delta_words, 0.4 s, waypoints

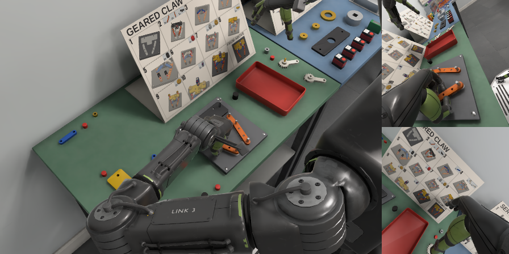R 238 733 858, 1 100 -1, -81 1 58, 96, tips 15 -12 123, 21 106 124, 4 106 125, -13 107 122, -28 104 102. L 88 898 557, 5 100 -1, -44 1 -90, 5, tips 18 -32 107, 19 -58 108, 6 -45 63, -10 -43 56, -22 -42 51. Base. Camera 915, 0 82 57, 100 0 0

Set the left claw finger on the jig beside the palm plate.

R right 0t500500500i500500500m500500500r500500500l500500500 L down 5 close 5t500498498i501506497m500501501r500501500l501500500 B500500500
